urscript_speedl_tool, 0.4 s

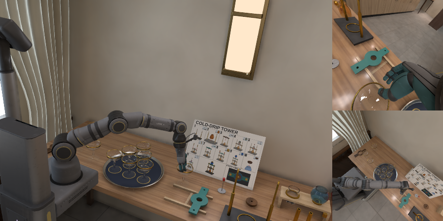R 167 839 1248, 30 89 33, -17 39 -91, 21, tips 13 23 104, 18 56 105, 4 56 105. Base. Camera 977, 3 39 92, 100 -8 0

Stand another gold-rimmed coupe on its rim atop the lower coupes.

speedl(in_tool([-0.016, 0.027, 0.065, 0.00, 0.00, 0.00]), a=5)
rq_move(187)
set_thumb([0.000, 0.000, 0.000])
set_index([0.000, 0.000, 0.000])
set_middle([0.000, 0.000, 0.000])
set_base([0.000, 0.000, 0.000])
